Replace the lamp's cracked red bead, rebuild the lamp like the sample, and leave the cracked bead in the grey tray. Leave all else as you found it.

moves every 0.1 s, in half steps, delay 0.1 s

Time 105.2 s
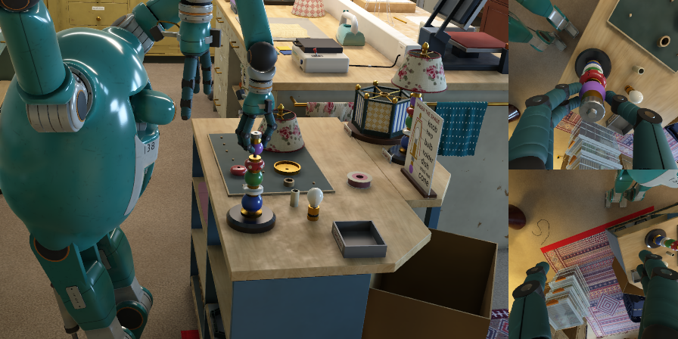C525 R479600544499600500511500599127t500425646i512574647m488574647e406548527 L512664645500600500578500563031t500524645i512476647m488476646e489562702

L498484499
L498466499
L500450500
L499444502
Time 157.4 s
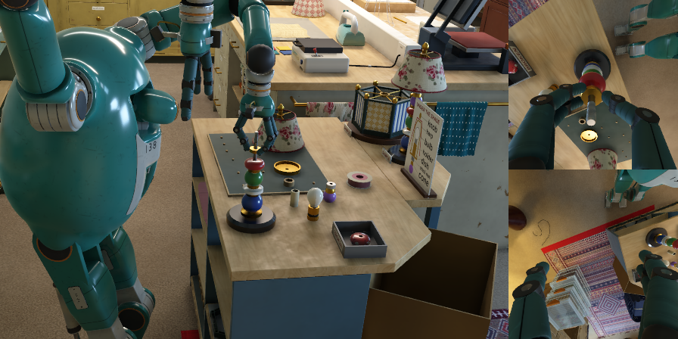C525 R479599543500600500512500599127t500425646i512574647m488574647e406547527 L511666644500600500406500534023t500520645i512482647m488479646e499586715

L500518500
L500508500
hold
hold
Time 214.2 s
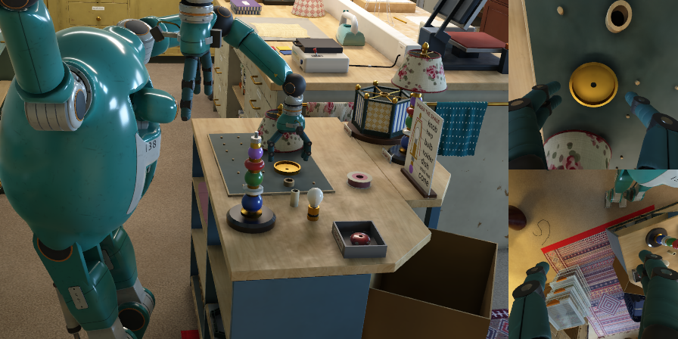C525 R479600543500600500512500599127t500425646i512574647m488574647e406547527 L541708726500600500403500474095t500557646i512445647m488445647e481608748

L500538500t500495500i500504500m500503500
L500524500t500494500i500505500m500504500
Li500505500m500504500
L500500500i500505500m500504500
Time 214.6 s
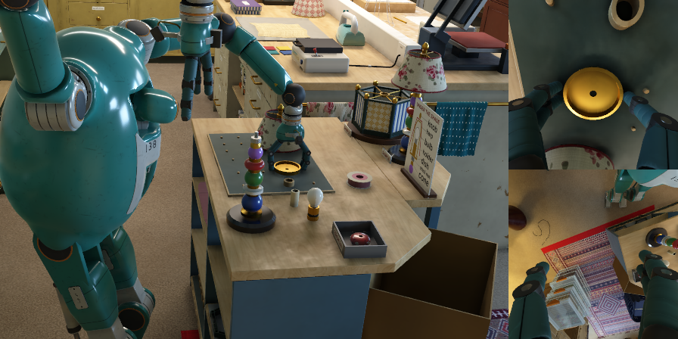C525 R479600543500600500512500599127t500425646i512574647m488574647e406547527 L541714726500600500403500474087t500552646i512448647m488447647e483613746

Li500505500m500504500
Lt500499500i500505500m500505500
Lt500497500i500505500m500505500
Li500501500m500505500
Lt500501500m500500499
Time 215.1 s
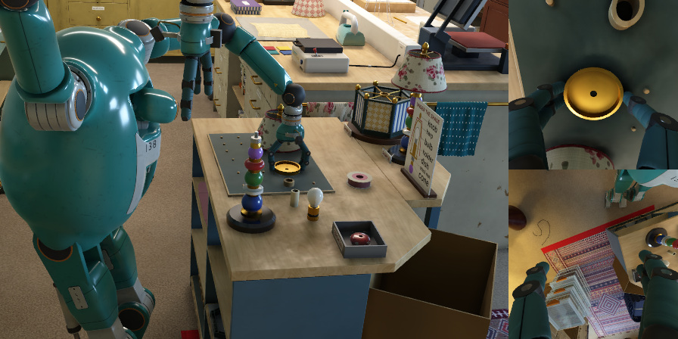C525 R479600543500600500512500599127t500425646i512574647m488574647e406547527 L541715726500600500403500474081t500551646i512453647m488453646e483613746

Lt500495500i500504500m500503500
Lt500489500i500509500m500507500
Lt500485499i500511499m500511500
hold
Lt500485499i500513499m500512499
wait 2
L500488500499502502500
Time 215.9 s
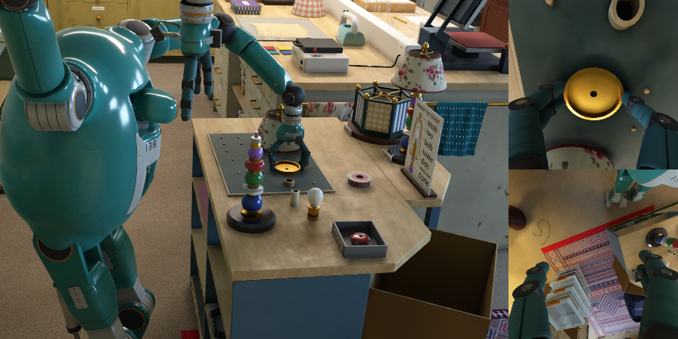C525 R479600543500600500512500599127t500425646i512574647m488574647e406547527 L541715726500600500403500474078t500549645i512455646m488454646e483613746

L500474496499504502500
L495452482500508500500e493466506
L487434466500514500500e490454508
L479422440500518500500e489452506
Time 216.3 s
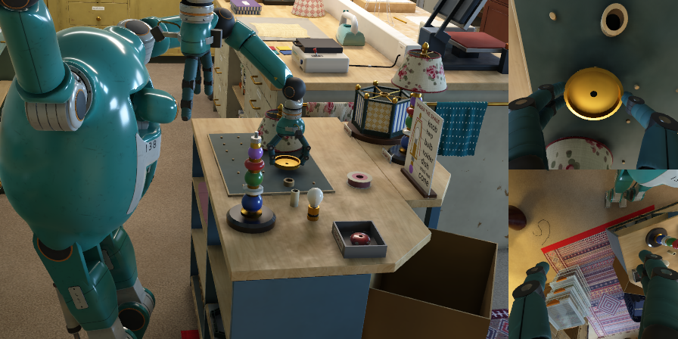C525 R479599543500600500512500599127t500425646i512574647m488574647e406547527 L540707723500600500402500479078t500549645i512455646m488454646e482609747

L471418419500520500500
L471412410500520500500
L467416408499520502500
L469414409499520502500
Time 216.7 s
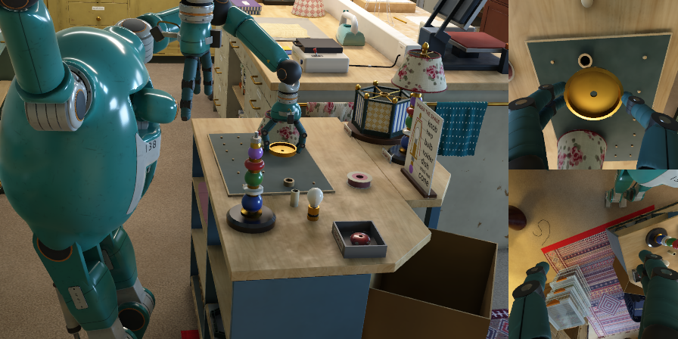C525 R479600543499600500512500599127t500425646i512574647m488574647e406547526 L534689706500600500400500494078t500549645i512455646m488454646e480599747

L469414409499522502500
L467416408500522500500e513462475
L467414408500520500500e516458470
L469414409499520502500e521462463
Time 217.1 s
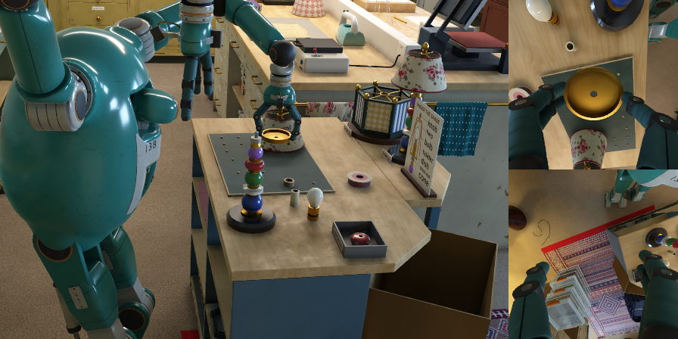C525 R479600543499600500512500599127t500425646i512574647m488574647e406547526 L527670686501600500400501510078t500549645i512455646m488454646e481592744

L469416409499522502500e524464458
L469420409499522502500e524462452
L468424411500520500500
L473444424500516500500
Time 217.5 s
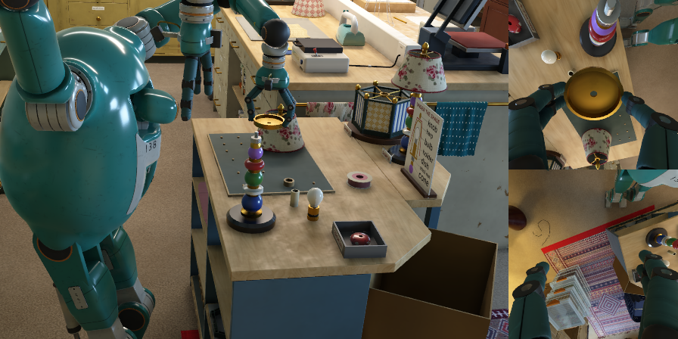C525 R479599543499600500512500599127t500425646i512574647m488574647e406547526 L520652667500600500403500525078t500549645i512455646m488454646e486583735

L479470440499512502500
L489496466497508501500
L495514487498506499500
L499514497
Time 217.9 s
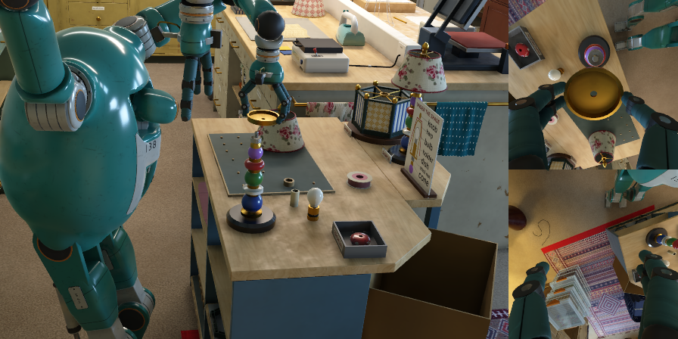C525 R479600542499600500512500599127t500425646i512574647m488574647e406547527 L516647656500600500406500533078t500549645i512455646m488454646e490579727

hold
hold
hold
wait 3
L495502487
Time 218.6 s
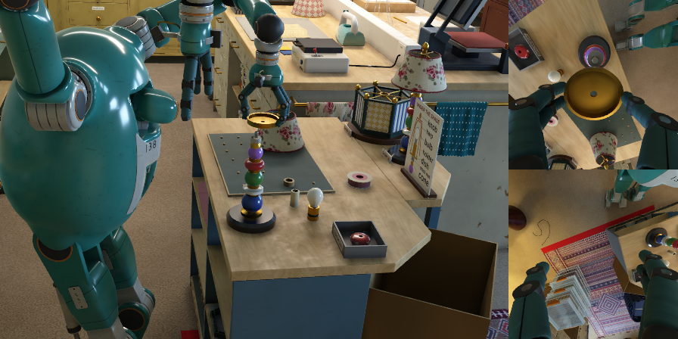C525 R479600543500600500512500599127t500425646i512574647m488574647e406547526 L516649656500600500406500534078t500549645i512455646m488454646e491580726

L490502473
L486502463
L486504458
L487504461
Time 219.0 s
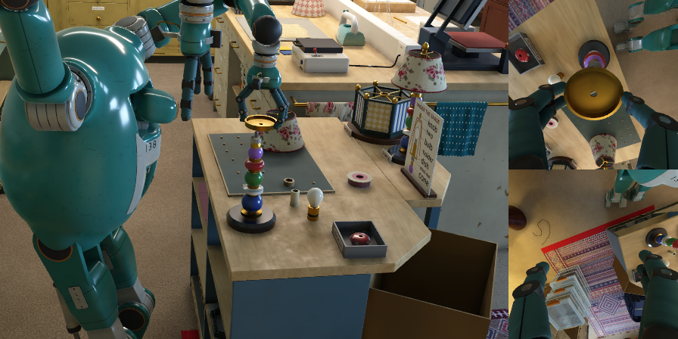C525 R479600543500600500512500599127t500425646i512574647m488574647e406547526 L514649650500600500406500534078t500549645i512455646m488454646e494580721

L490502469e511492472
L495500482
hold
hold
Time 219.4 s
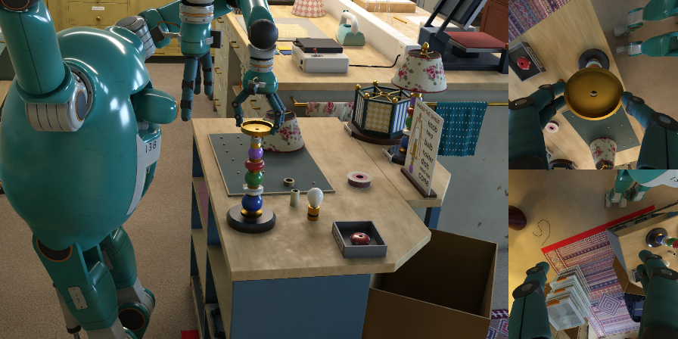C525 R479600543499600500512500599127t500425646i512574647m488574647e406548526 L512650644500600500406500534078t500549645i512455646m488454646e495579717

hold
hold
L500504500
L500508500
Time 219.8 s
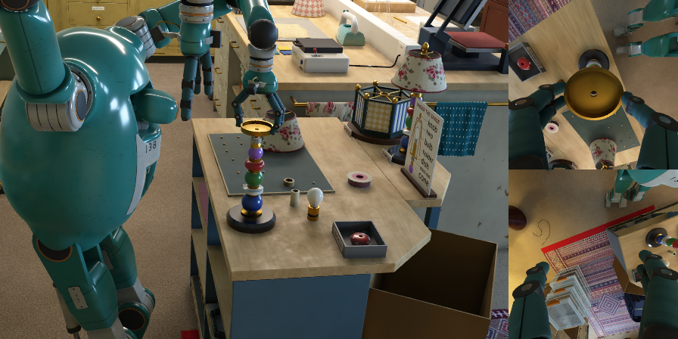C525 R479600543500600500512500599127t500425646i512574647m488574647e406548526 L512650644500600500406500534078t500549645i512455646m488454646e495579717

L500510500
L500510500
L500512500
L500512500
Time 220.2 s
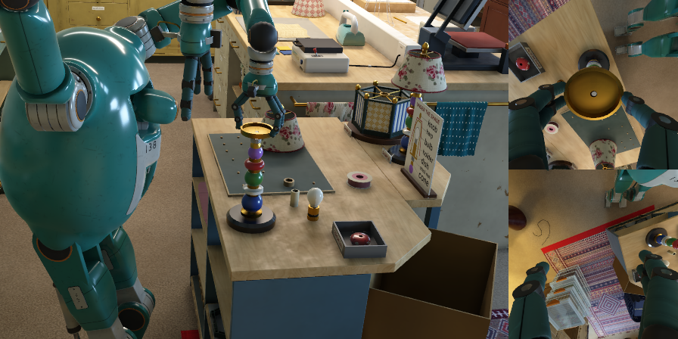C525 R479600543500600500512500599127t500425646i512574647m488574647e406548526 L512652644500600500406500534078t500549645i512455646m488454646e496580717

L500510500
L500508500
L500510500
L500510500
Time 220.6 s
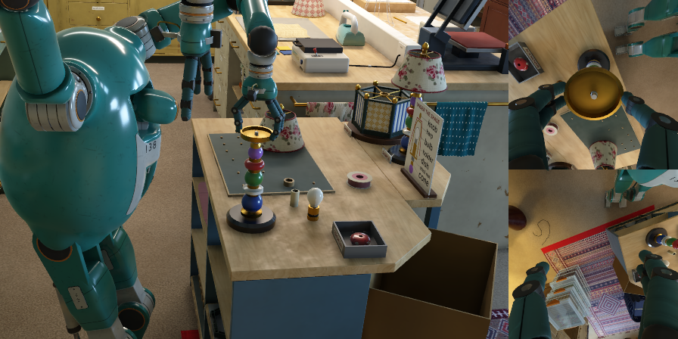C525 R479600543500600500512500599127t500425646i512574647m488574647e406548526 L512654644500600500406500534078t500549645i512455646m488454646e496581717

L500500500
hold
hold
hold
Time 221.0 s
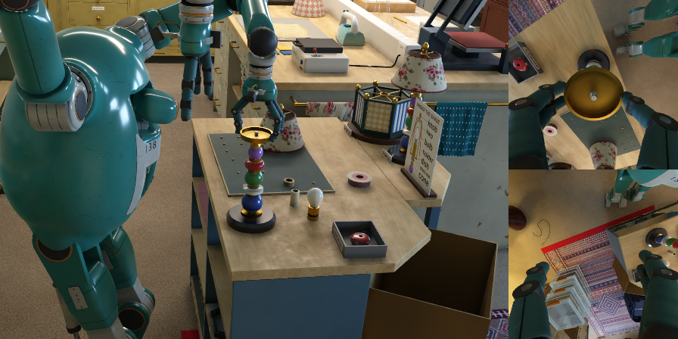C525 R479600543499600500512500599127t500425646i512574647m488574647e406548526 L512655644500600500406500534078t500549645i512455646m488454646e496582717

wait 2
Lt500487500i500511500m500510500
Lt500494500i500505500m500505500
Lt500501500i500499500m500499500
Lt500502500i500498500m500498500
Lt500503500i500497500m500497500
Lt500503500i500496500m500496500
Lt500503500i500495500m500496500
Lt500501500
hold
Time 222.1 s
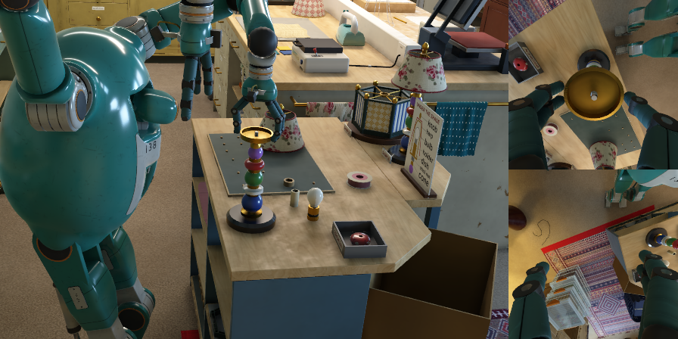C525 R479600543500600500512500599127t500425646i512574647m488574647e406548526 L512655644500600500406500534088t500554645i512449646m488449646e496582717

Lt500499500
hold
L500486500500490500500
L500468500500476500500t500497500i500502500m500502500
L512458503500460500500t500489500i500511500m500511500
L528464506499450502500t500488500i500512500m500513500
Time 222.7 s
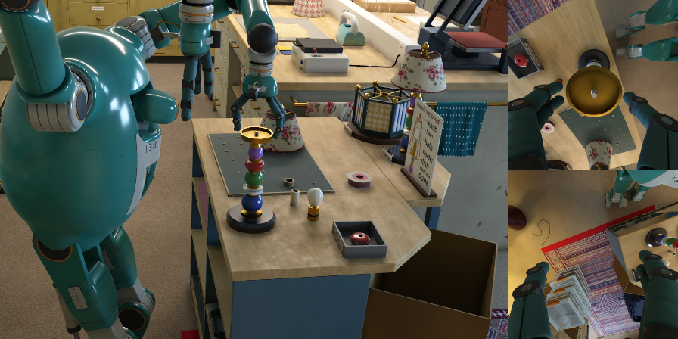C525 R479600543500600500512500599127t500425646i512574647m488574647e406548526 L512651644500600500404500526087t500553645i512448646m488449646e496580717

L557478511499438502500i500512500m500513500
L589496517502424501500t500495500i500505500m500505500e507498485
L609512521502414501500t500496500i500505500m500504500e513506475
L613520523501406498500t500496500i500503500e518516471
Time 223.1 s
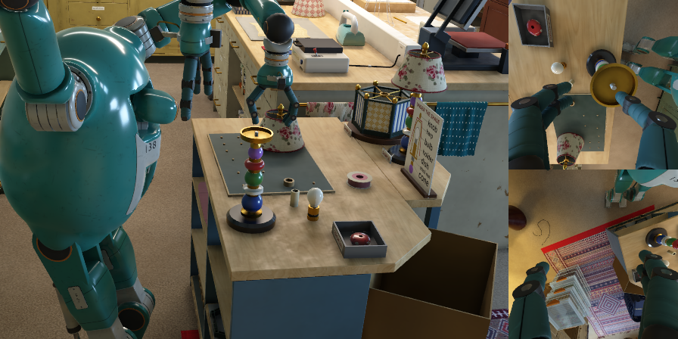C525 R479599543500600500512500599127t500425646i512574647m488574647e406548526 L524646647499600500402499480063t500541645i512461646m488462646e496578716

L598546521501404498500t500498500e520526470
L580580517501404498500i500501500
L560608512501404498500t500499500
L547618508501404498500
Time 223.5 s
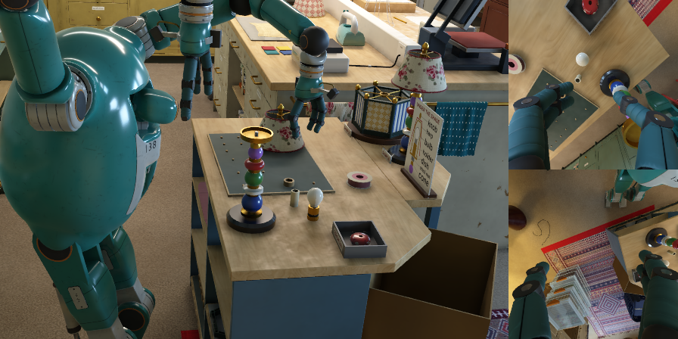C525 R479600543500600500512500599127t500425646i512574647m488574647e406548526 L547659651499600500447499415058t500538645i512464646m488464646e502587708

L532620506501406498500
L524614505501412498500
L516592503501430498500e513542477
L507562503501452498500e507526484
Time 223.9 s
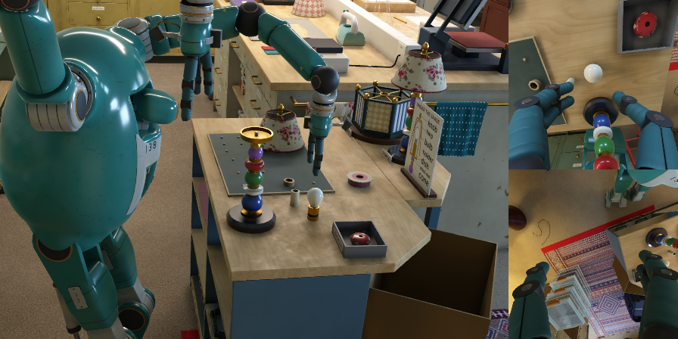C525 R479599543500600500512500599127t500425646i512574647m488574647e406548526 L554684652499600500511500401057t500538645i512464646m488464646e506599702

L504532502501474498500e503512493
Le499504497
L500504500500498500500
hold
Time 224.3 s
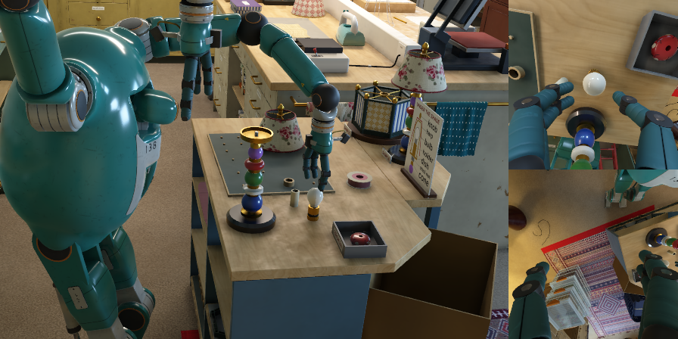C525 R479600543499600500512500599127t500425646i512574647m488574647e406548526 L554691653499600501528501404057t500537645i512464646m488464646e506601701

L498502499
hold
hold
hold
L503514499
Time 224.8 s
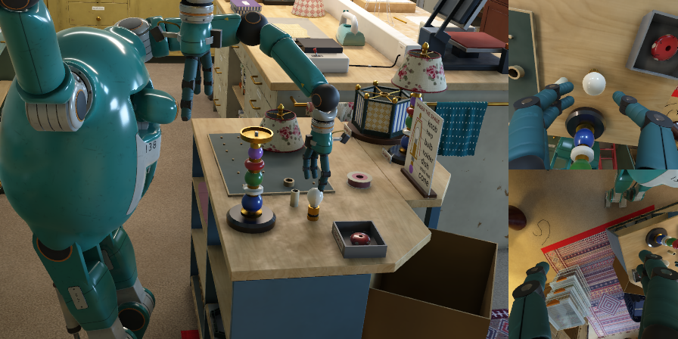C525 R479600543500600500512500599127t500425646i512574647m488574647e406548526 L554691652499600500528501404057t500537645i512464646m488464646e506601701

L505532498
L504550500
L502560501
L500564500499500497500
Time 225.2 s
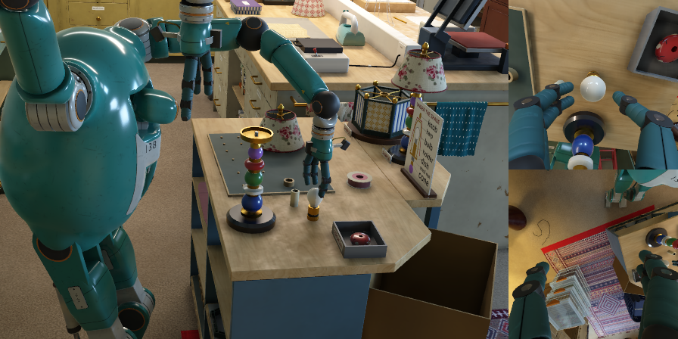C525 R479600543500600500512500599127t500425646i512574647m488574647e406548526 L555697652499600500528501404057t500537645i512464646m488464646e507606699

L498562499
L500552500
L500540500t500496500i500504500m500504500
L500522500t500495500i500505500m500505500
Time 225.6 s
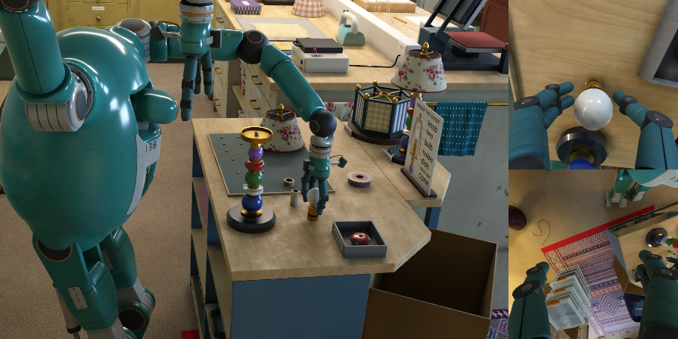C525 R479600543500600500512500599127t500425646i512574647m488574647e406548526 L555711652500600500528500404057t500537645i512464646m488464646e507615696

Lt500495500i500505500
Lt500495500i500505500m500505500
Lt500495500i500505500m500505500
Lt500495500i500505500m500505500
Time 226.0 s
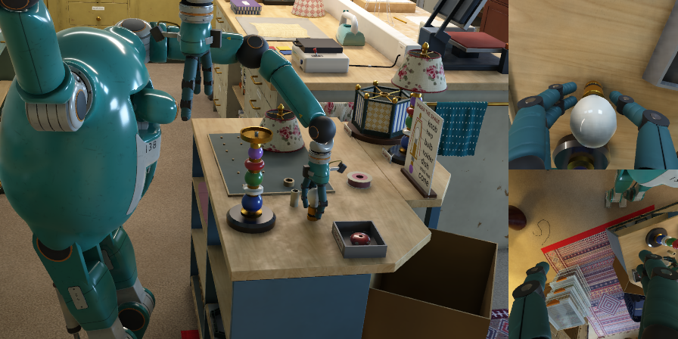C525 R479599543500600500512500599127t500425646i512574647m488574647e406548526 L555713652500600500528500404046t500532645i512469647m488469646e507616696

Lt500495500i500505500m500505500
Lt500495500i500505500m500505500
Lt500495500i500505500m500505500
Lt500495500i500505500m500505500
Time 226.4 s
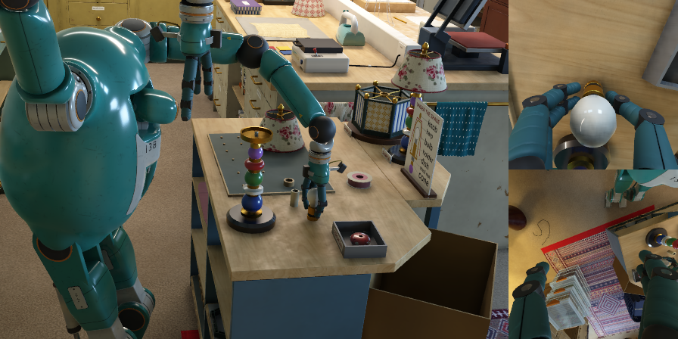C525 R479600543500600500512500599127t500425646i512574647m488574647e406548526 L555713652500600500528500404034t500526645i512475647m488475646e507616696

Lt500495500i500505500m500505500
Lt500501500i500505500m500504500
Li500505500m500499500
Lt500496498i500502499m500502499
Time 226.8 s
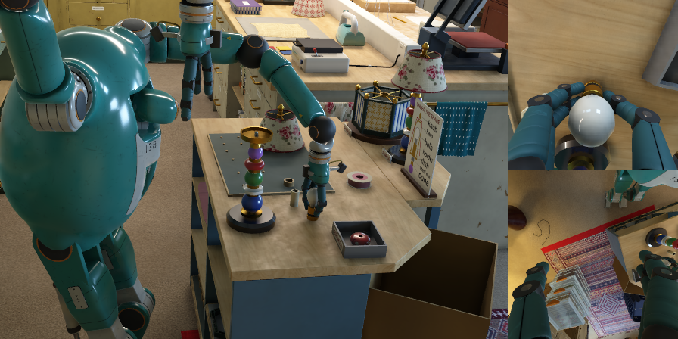C525 R479600543500600500512500599127t500425646i512574647m488574647e406548526 L555712652500600500528500404026t500523646i512481647m488479647e507616696

Lt500486496i500505498m500507498
Lt500483495i500507497m500510497
Lt500488497m500508498
Lt500488496i500510497m500510497
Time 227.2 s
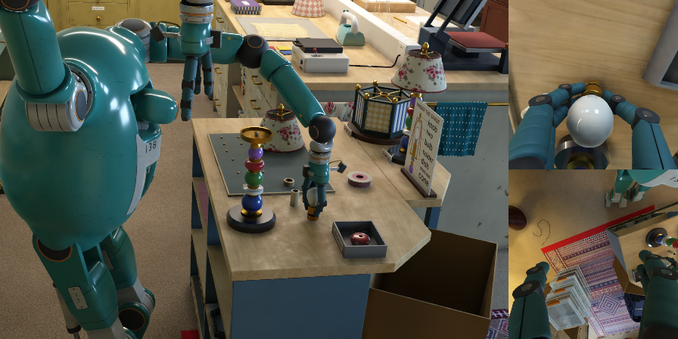C525 R479600543500600500512500599127t500425646i512574647m488574647e406548526 L555713652500600500528500404023t500520645i512481647m488480646e507616696

Lm500511497
hold
Lt500487495
L501498498i500511496m500511496
L500488500500492500500t500486495m500512496
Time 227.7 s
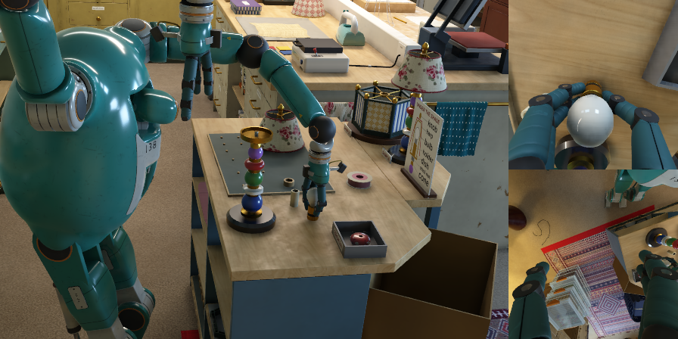C525 R479600543500600500512500599127t500425646i512574647m488574647e406548526 L555712652500600500528500404023t500520645i512481646m488480646e507616696

L500472500500482500500
L498442499500462500500
L493416497500444500500t500485494i500512496
L488392497498430499500t500484493i500513495m500514495e493414516
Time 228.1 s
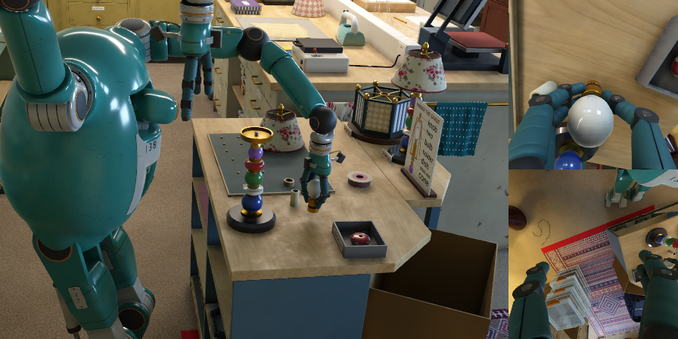C525 R479599543500600500512500599127t500425646i512574647m488574647e406548526 L555701652501600500553500415022t500520645i512481646m488480646e507607699

L484382497499420502500t500483493
L485376495499416502500
L481376493499416502500
L473378492500414500500
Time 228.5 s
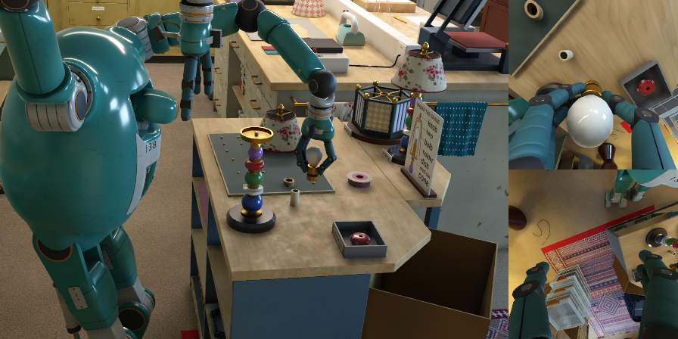C525 R479600543499600500512500599127t500425646i512574647m488574647e406547526 L552678651500600499588499453022t500519645i512481646m488480646e504592701

L463382490500412500500e466412507
L446392484499412502500e461412504
L430402481499412502500
L411422474499412502500
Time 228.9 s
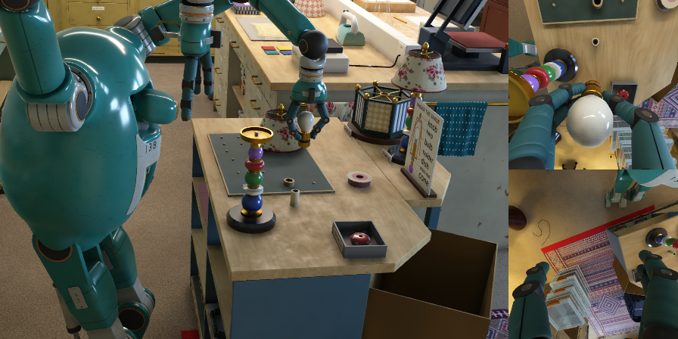C525 R479600543499600500512500599127t500425646i512574647m488574647e406548526 L542653648501600499599500516022t500519645i512481646m488480646e497573703

L400442469499414502500
L405464472501424503500
L420482477501438503500
L448504485499454502500e475468487
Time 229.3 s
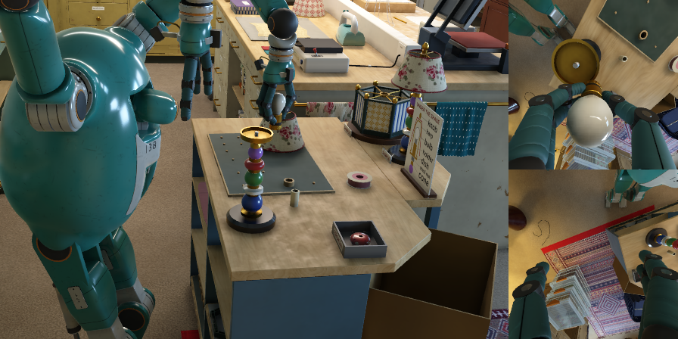C525 R479600543499600500512500599127t500425646i512574647m488574647e406548526 L521642643501600500573500569022t500519645i512481646m488480646e487558704

L473516492500468500500e489484486
L491512496500482500500e499496488
hold
hold
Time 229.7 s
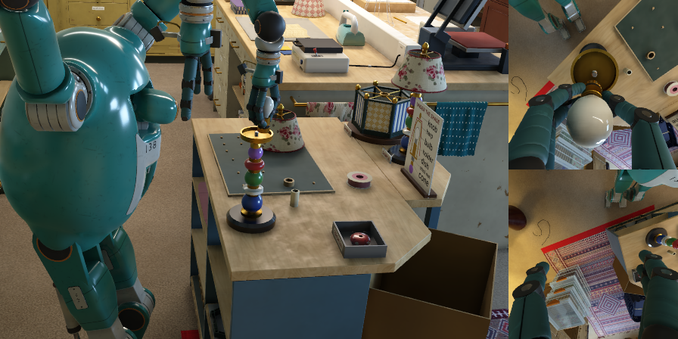C525 R479600543500600500512500599127t500425646i512574647m488574647e406548526 L516644641500600500557500582022t500519645i512481646m488480646e483553701

hold
hold
hold
hold
L492502507
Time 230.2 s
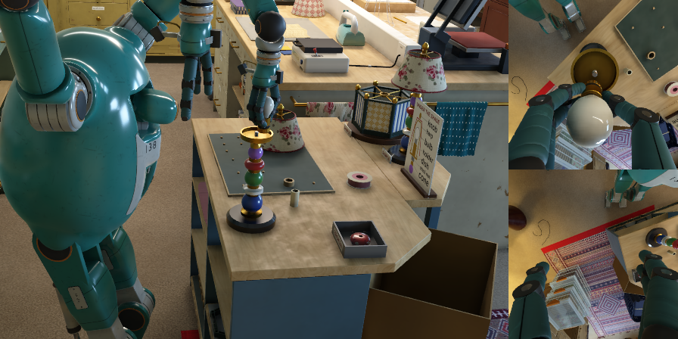C525 R479599543500600500512500599127t500425646i512574647m488574647e406548526 L516644641500600500557500582022t500519645i512481646m488480646e484553701

L484504515
L478504519
L481504518
L489504510
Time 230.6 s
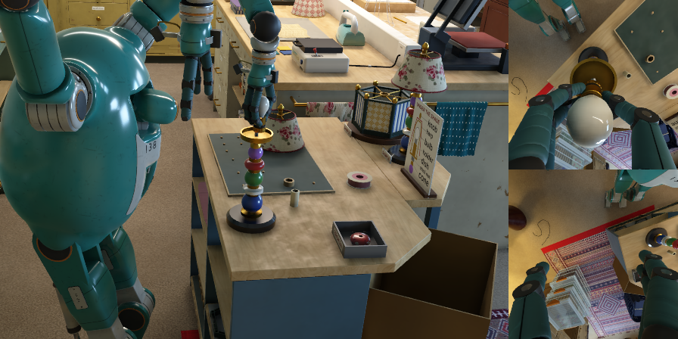C525 R479599543500600500512500599127t500425646i512574647m488574647e406548526 L513645644500600500557500582022t500519645i512481646m488480646e482553704

hold
hold
L500498500
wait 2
L500502500
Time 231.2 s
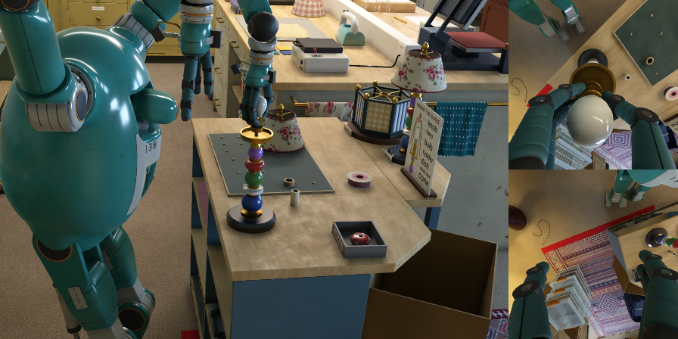C525 R479600543500600500512500599127t500425646i512574647m488574647e406548526 L512646645500600500557500582022t500519645i512481646m488480646e481552705

L500506500
L500508500
L500508500
L500508500
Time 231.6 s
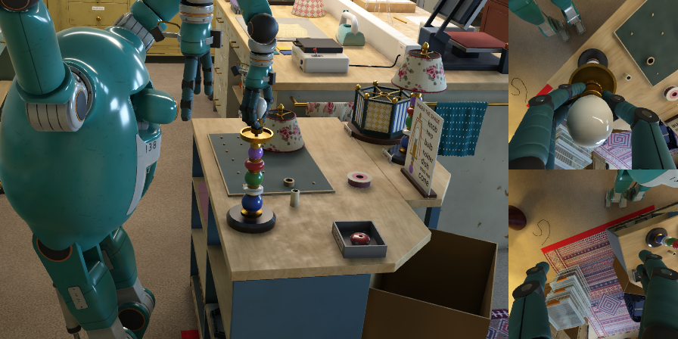C525 R479600543500600500512500599127t500425646i512574647m488574647e406548526 L512647645500600500557500582022t500519645i512481646m488480646e482553705

L500508500
L500508500
L500510500
L500500500
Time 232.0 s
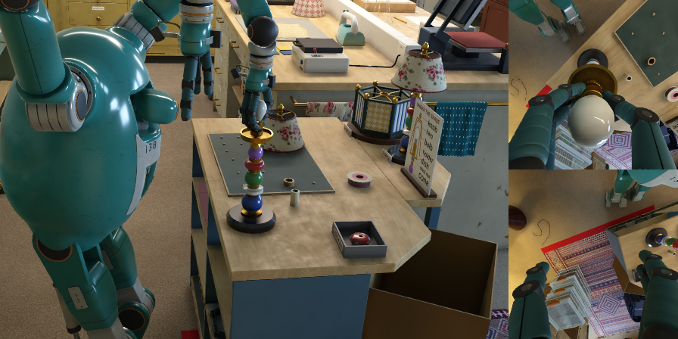C525 R479599543500600500512500599127t500425646i512574647m488574647e406548526 L512648645500600500557500582022t500519645i512481646m488480646e483553704

hold
hold
hold
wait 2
L500500500500508500500
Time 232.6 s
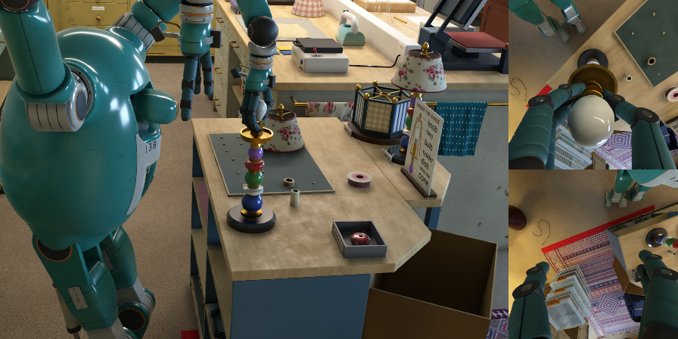C525 R479600543500600500512500599127t500425646i512574647m488574647e406548526 L512648645500600500557500582022t500520645i512481646m488480646e483553704

L500500500500518500500
L500500500500536500500
L501500498500556500500
L501500498500580500500
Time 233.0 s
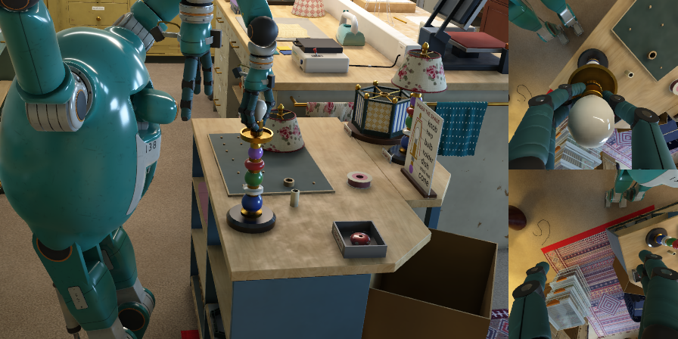C525 R479600543500600500512500599127t500425646i512574647m488574647e406548526 L512648645500600500568500573022t500520645i512481646m488480646e483555705

L501500498500600500500
L499500497501608498500
L499500497501610498500e514524513
L499500497500610500500
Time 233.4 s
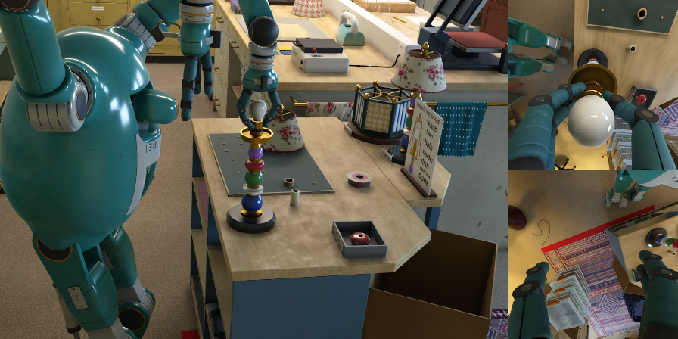C525 R479600543500600500512500599127t500425646i512574647m488574647e406548526 L512648645500600500600500503022t500520645i512481646m488481646e487561710

L499500497500612500500
L498500499500612500500e511520509
L496500498500610500500
L496500498501610498500
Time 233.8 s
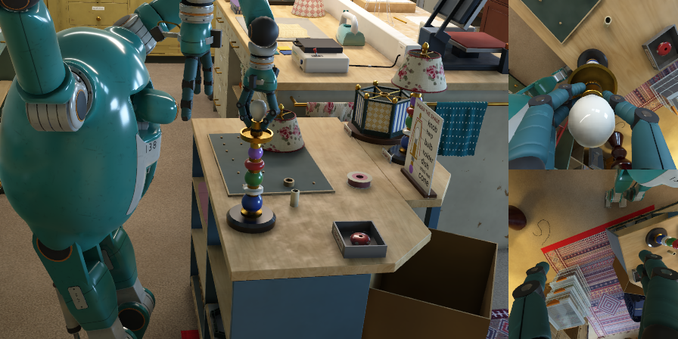C525 R479599543500600500512500599127t500425646i512574647m488574647e406548526 L512648645500600499576500435022t500520645i512481646m488481646e490565712

L496500500501612498500
L496500500500612500500e507520508
L496500500500610500500
L495500502500610500500
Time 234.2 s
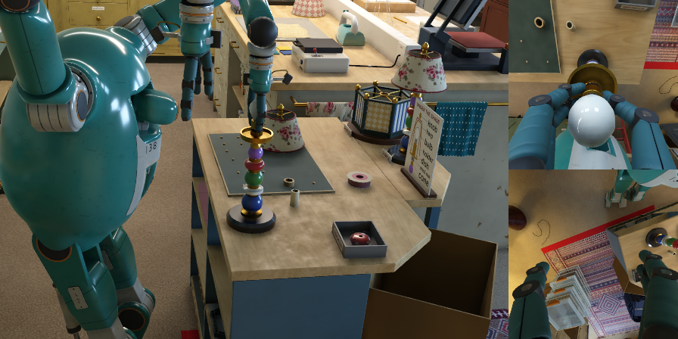C525 R479600543499600500513500599127t500425646i512574647m488574647e406548526 L512648644500600500504500400022t500520645i512481646m488481646e492570714

L497502503502610501500e507518508
L497500503502612501500
L497500503500612500500
L498500504500610500500
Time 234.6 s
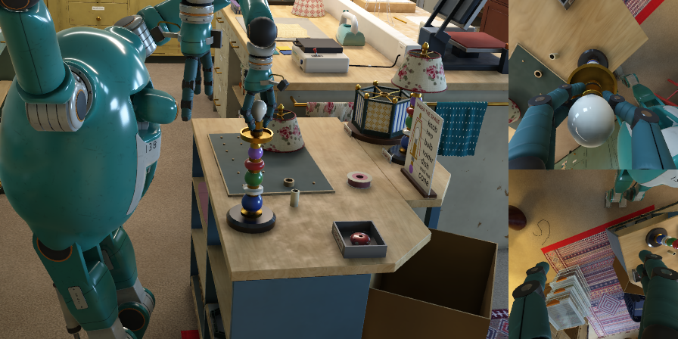C525 R479600542499600500512500599127t500425646i512574647m488574647e406548526 L511648644500600500422500437022t500520645i512481646m488481646e494576717

L498500504500610500500e506516507
L498500504502610501500
L498500504502612501500
L500500504500612500500e504516506
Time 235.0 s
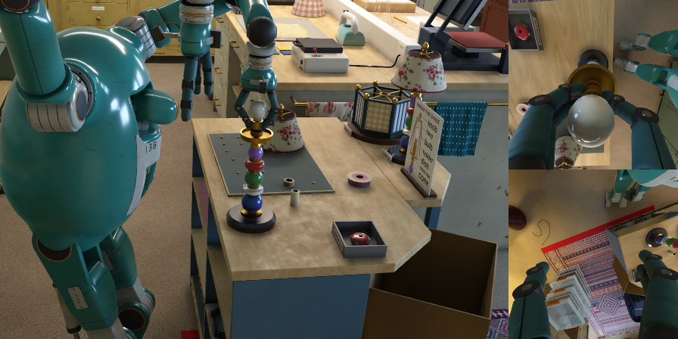C525 R479600542499600500512500599127t500425646i512574647m488574647e406548526 L511648645500600500401500514022t500519645i512481646m488481646e495580718

L500500504500606500500t500484494m500515495
L500500504500584500500
L501500503502558501500
L501500503500530500500
